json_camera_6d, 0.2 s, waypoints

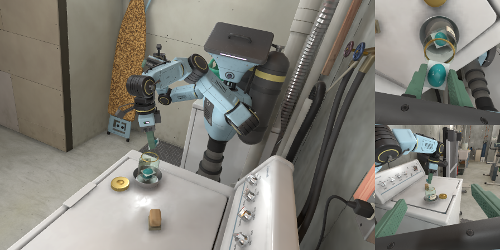R -163 -279 1148, 0 50 -87, -93 -31 -18, 110. L -127 61 818, 9 88 46, -15 -45 88, 35. Camera 1515, 18 -89 -43
{"right": {"position": [-0.163, -0.279, 1.148], "rotation": [0.360, -0.809, -0.466, -0.933, -0.312, -0.179], "gripper": 0.110}, "left": {"position": [-0.127, 0.061, 0.818], "rotation": [-0.985, 0.149, -0.090, -0.149, -0.448, 0.881], "gripper": 0.035}}

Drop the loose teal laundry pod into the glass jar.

{"right": {"position": [-0.163, -0.279, 1.148], "rotation": [0.359, -0.809, -0.466, -0.933, -0.312, -0.179], "gripper": 0.110}, "left": {"position": [-0.131, 0.068, 0.821], "rotation": [-0.984, 0.159, -0.084, -0.148, -0.451, 0.880], "gripper": 0.025}}
